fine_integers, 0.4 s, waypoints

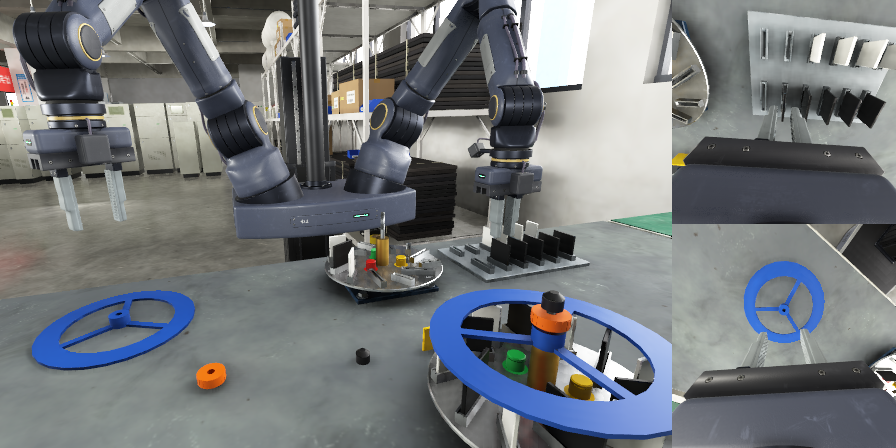R 401 -416 172, 0 0 -100, -61 79 0, 46. L 422 257 82, 0 0 -100, 1 100 0, 19. Base. Camera 975 -228 296, -92 26 -28, 28 96 -3
40080,-41556,17235,10044,-29717,30,4639,42157,25709,8186,-84,-31397,40,1882,0,0,0

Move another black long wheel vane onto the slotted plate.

40087,-41538,17242,10044,-29716,28,4639,42143,25573,5312,-98,-31428,14,1882,-2,-4,-1
